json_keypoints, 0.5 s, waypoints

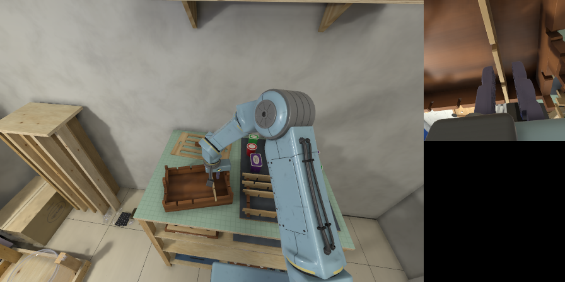R 496 260 85, 0 0 -100, 26 -96 0, 20. Camera 22 196 739, 73 10 -68, 13 -99 0
{"arm": {"points": [496.7, 259.0, 205.4, 491.2, 278.8, 85.5, 501.7, 240.2, 85.3]}}

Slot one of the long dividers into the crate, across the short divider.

{"arm": {"points": [501.4, 222.3, 256.0, 501.6, 242.7, 136.1, 501.6, 202.7, 136.0]}}
